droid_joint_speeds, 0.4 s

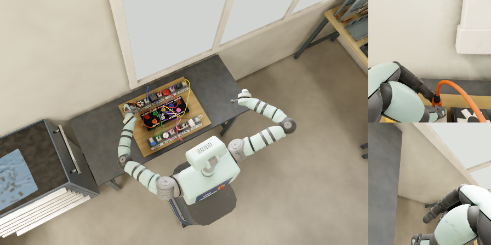R joints 61 122 -56 130 97 -91 99, 360 -497 1060, -16 -20 -97, 76 -65 0, 11, tips 13 23 105, 13 56 106, 5 37 62. L joints 65 43 -61 66 54 -37 102, 712 164 887, 29 -61 -74, -90 -44 1, 1, tips 14 -30 104, 14 -49 105, 5 -38 53. Torso joints 242. Base. Camera -69 322 2694, 26 -22 -94, -47 -88 7

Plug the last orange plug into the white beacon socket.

[0.00, 0.00, 0.00, 0.00, 0.00, 0.00, 0.00, 0.87, 0.000, 0.000, 0.000, 0.000, 0.000, 0.000, 0.000, 0.000, 0.000, -0.01, -0.02, 0.00, -0.03, -0.01, 0.03, -0.02, 1.00, 0.000, 0.000, 0.000, 0.000, 0.000, 0.000, 0.000, 0.000, 0.000, 0.000, 0.000, 0.000, 0.000]
